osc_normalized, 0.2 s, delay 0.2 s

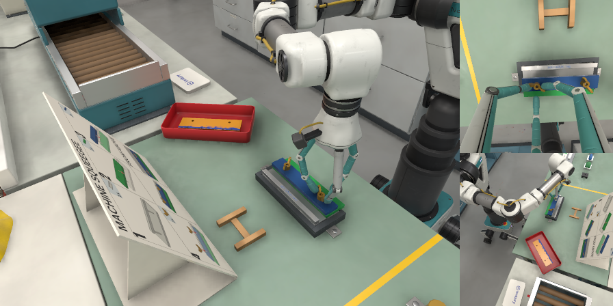R 596 13 907, 0 0 -100, -64 -77 0, 25, tips 0 -18 200, 18 9 200, -16 9 199. Camera 1009 277 1427, -43 -62 -66, -78 62 -7

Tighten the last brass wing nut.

[0.007, 0.009, 0.001, 0.002, 0.001, -0.348, 0.73, 0.000, 0.000, 0.000, 0.000, 0.000, 0.000, 0.000, 0.000, 0.000]
